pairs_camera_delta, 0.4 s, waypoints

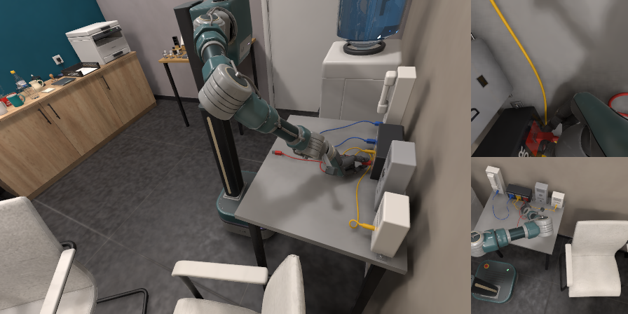R 429 20 773, 99 -15 5, 8 73 67, 0, tips 14 37 124, 17 59 126, 6 45 63, -10 43 56, -22 42 51. Base. Camera 624, -17 -75 -64

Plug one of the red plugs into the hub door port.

position x=-3 y=-1 z=+3 rotation rx=-0.4 ry=+3.7 rz=+2.1 grip=+5 thumb thumb_x=-1 thumb_y=-4 thumb_z=+0 index index_x=-1 index_y=+2 index_z=-1 middle middle_x=+0 middle_y=+0 middle_z=+0 ring ring_x=+0 ring_y=+0 ring_z=+0 little little_x=+1 little_y=-1 little_z=+0 | base forward=+0 left=+0 turn_left=+0.0
